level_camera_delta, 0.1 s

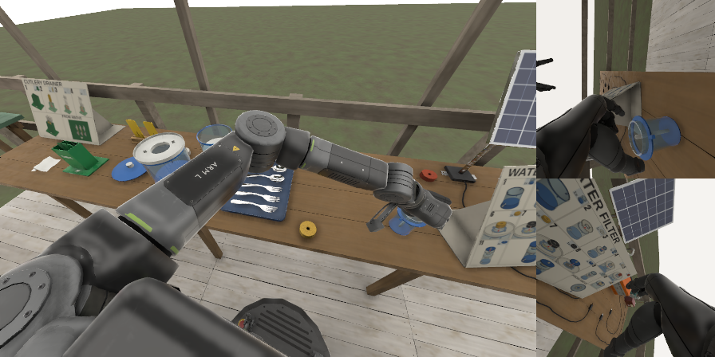R 756 255 106, 61 76 -20, 31 0 95, 96, tips 15 -12 123, 21 106 124, 4 106 125, -13 107 122, -28 104 102. L 415 461 267, 43 77 48, -75 0 66, 55, tips 15 1 125, 15 -95 126, 6 -43 74, -10 -41 66, -21 -39 59. Base. Head 24 45. Camera 576, -2 75 67, 100 3 0

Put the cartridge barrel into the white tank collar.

R500500500500500500500t500500500i500500500 L507513509500501500501t500500500m500500499r500500500l500500499
